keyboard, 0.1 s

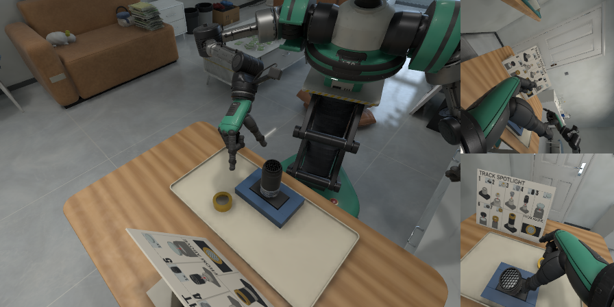R 30 465 452, 32 88 -34, -72 0 -69, 71, tips 15 -12 123, 15 105 124, 6 44 74, -10 40 66, -21 40 60. L 423 333 345, -93 -17 32, 36 -32 88, 96, tips 15 12 123, 21 -106 124, 4 -106 125, -13 -107 122, -28 -104 102. Base. Camera 667, -2 71 70, 100 3 0

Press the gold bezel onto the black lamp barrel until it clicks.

R> a7 f9 q1 l1 x5 thumb 0 7 1 index 0 -3 1
